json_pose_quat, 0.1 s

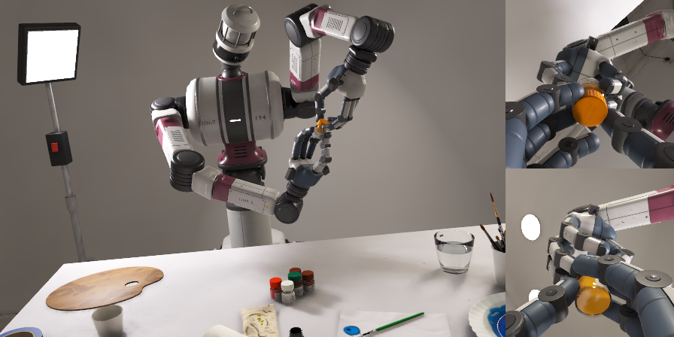R 568 231 336, 29 40 87, -75 -47 46, 19, tips 0 -17 145, 23 -3 141, 0 20 147, -23 14 146. L 576 248 374, -32 -46 -83, -52 -65 55, 17, tips 0 18 145, 23 -14 146, 0 -17 146, -23 3 142. Camera 1786 92 550, -97 -3 -22, -1 99 -10
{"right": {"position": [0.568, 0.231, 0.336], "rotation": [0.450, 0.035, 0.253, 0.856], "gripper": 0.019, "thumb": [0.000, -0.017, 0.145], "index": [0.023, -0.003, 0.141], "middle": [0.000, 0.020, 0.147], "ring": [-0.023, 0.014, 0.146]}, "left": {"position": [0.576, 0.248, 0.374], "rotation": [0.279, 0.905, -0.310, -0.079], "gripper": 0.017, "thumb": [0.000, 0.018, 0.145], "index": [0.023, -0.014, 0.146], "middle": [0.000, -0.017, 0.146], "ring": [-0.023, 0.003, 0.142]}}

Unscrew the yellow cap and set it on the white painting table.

{"right": {"position": [0.570, 0.231, 0.336], "rotation": [0.575, -0.004, 0.254, 0.778], "gripper": 0.004, "thumb": [0.000, -0.001, 0.138], "index": [0.023, -0.002, 0.142], "middle": [0.000, 0.003, 0.140], "ring": [-0.023, 0.000, 0.140]}, "left": {"position": [0.576, 0.245, 0.376], "rotation": [0.254, 0.951, -0.117, -0.133], "gripper": 0.002, "thumb": [0.000, 0.005, 0.140], "index": [0.023, 0.001, 0.139], "middle": [0.000, -0.007, 0.142], "ring": [-0.023, 0.001, 0.143]}}
